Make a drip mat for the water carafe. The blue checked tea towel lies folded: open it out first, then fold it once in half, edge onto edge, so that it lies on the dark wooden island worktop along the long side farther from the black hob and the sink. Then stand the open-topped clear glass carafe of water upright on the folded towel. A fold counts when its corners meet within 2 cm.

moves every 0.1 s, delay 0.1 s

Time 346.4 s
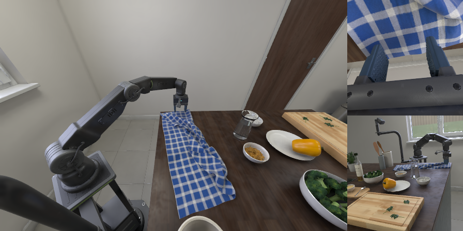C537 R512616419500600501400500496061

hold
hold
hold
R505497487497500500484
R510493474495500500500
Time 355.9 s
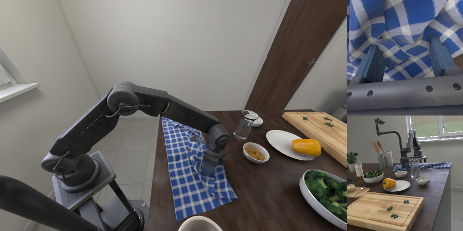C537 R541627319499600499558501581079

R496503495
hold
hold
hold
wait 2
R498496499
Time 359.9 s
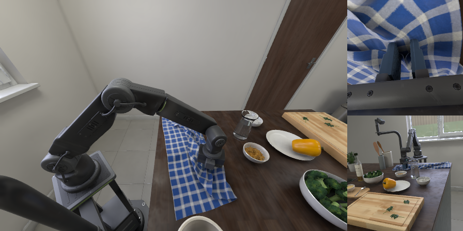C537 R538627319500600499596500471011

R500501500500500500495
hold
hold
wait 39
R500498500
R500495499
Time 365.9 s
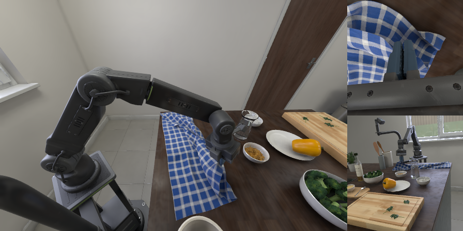C537 R550602313531595504558484420003

R519475493506512482500
R520478493506510481500
R520479493507510480500
R518482494507509480500
R516484494506507480500
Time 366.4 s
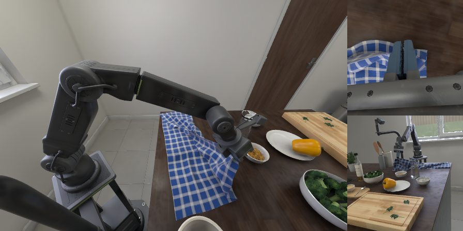C537 R560590310561579505534480408003

R513488495504504481500
R512490496503502480500
R511492498502501479500
R509494498502501479500
R507496497501501480500
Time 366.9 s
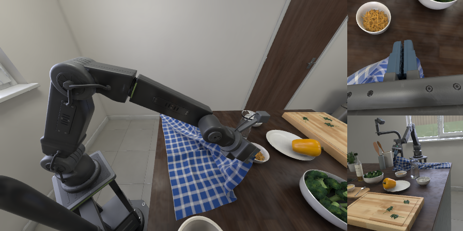C537 R567584308586551506521477405003

R506496497501501480500
R504497498502500479500
R501497498502500479500
R499497497502501479500
R498497496502501479500
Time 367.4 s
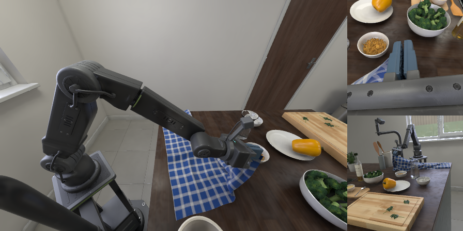C537 R569582307598517506511474404003

R495499496502501480500
R493498496501501479500
R491498496501501479500
R491499496502500481500
R494499498501500488500
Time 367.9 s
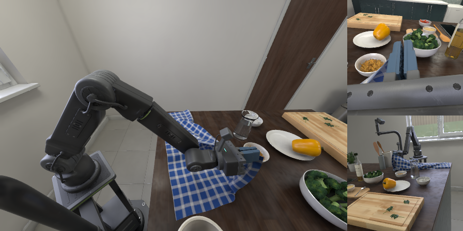C537 R565582305598480505500476403003

R498499499500500495500
hold
hold
hold
R499500500
R492502497500501500500
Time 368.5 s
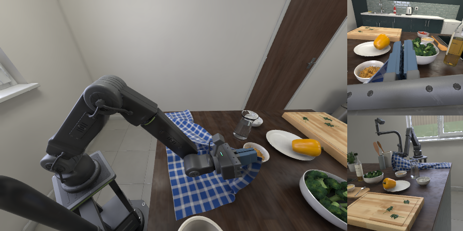C537 R564581304596473505498476403003

R484505493500502501500
R477509488500502502500
R472511486500502502500
R470511486500503502500
R470511486500503502500
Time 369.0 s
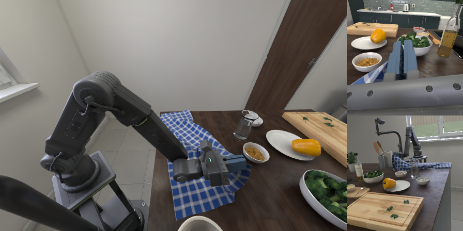C537 R552586298597476501495476403003

R470512487500503502500
R471515488501503503500
R472518488501503504500
R473520489501502505500
R474522491501502505500
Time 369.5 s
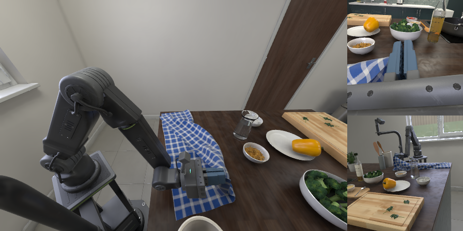C537 R537594292598482496492477403003

R476523492501502506500
R478522493501502506500
R481519495501501505500
R485516496501501504500
R490512497500501504500
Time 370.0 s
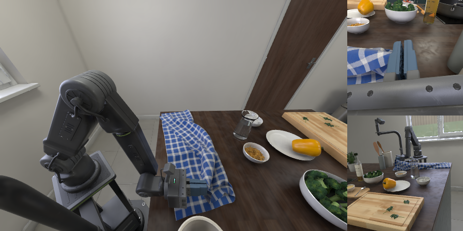C537 R526605288599491493491478403003

R494506499
R498502500
hold
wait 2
R495500500502500500500
R489500500503500500500
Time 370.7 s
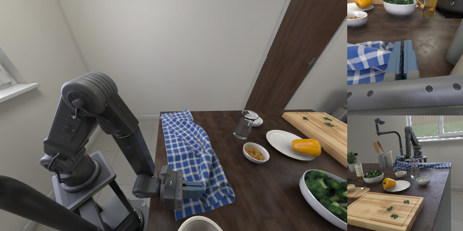C537 R524606288600493493491477403003

R485501500503500500500
R485502500502500499500
R487502500502500499500
R491501500502500500531
R495500500
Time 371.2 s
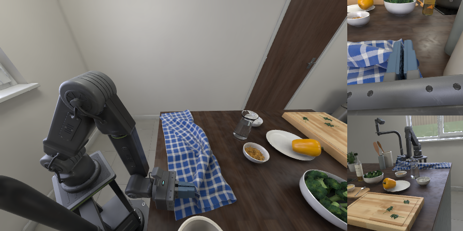C537 R517607288599493493491482402003

hold
hold
hold
hold
hold
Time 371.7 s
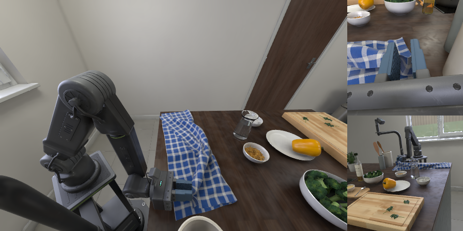C537 R516607288599493492491483402029

hold
R501499501500500501500
R502493502500500505500
R502485504500499510500
R504482506499498515500
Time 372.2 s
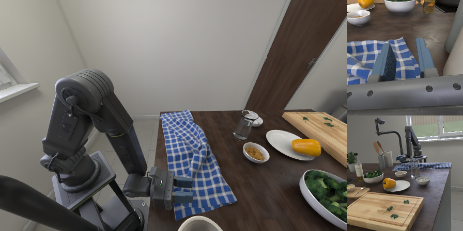C537 R517605289600498493492482402034

R505483508499498518500
R505486508499498518500
R505490506499498518500
R506493505499498519500
R506493506499498519500
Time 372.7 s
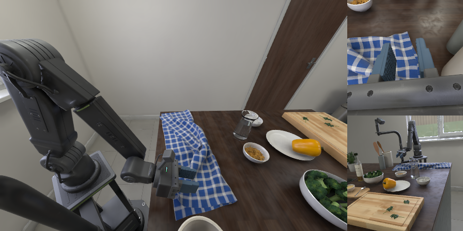C537 R520598292596529496502479402034

R506494507499497519500
R505494506499497517500
R503496504499498511500
hold
R500501500500500501500
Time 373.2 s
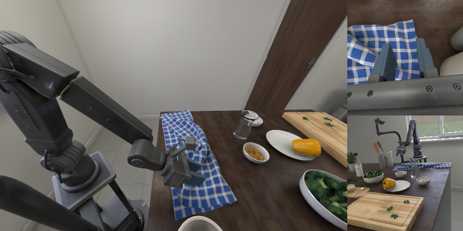C537 R522594295585553499512479403034

hold
hold
R509499501496497509516
R517498503493494518500
R522497504491491523500
R522497504491490524500
